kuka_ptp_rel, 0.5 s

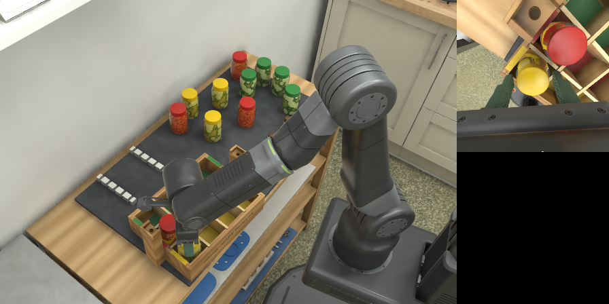R joints -40 30 95 0 55 11, 437 230 114, 0 0 -100, 48 -87 0, 59. Torso joints 426. Base. Camera 158 679 1056, 25 -59 -77, -91 -42 3

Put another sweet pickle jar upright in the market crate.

PTP_REL {A1 8.56, A2 -6.23, A3 -2.01, A4 0.18, A5 7.85, A6 -8.62}
GRIP(72.2)
